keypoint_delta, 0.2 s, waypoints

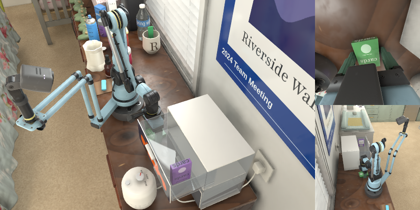R -40 923 722, 0 100 0, 49 0 -87, 77. Camera 937, -2 72 69, 100 2 0

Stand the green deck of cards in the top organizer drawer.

R500500500497500506503501494
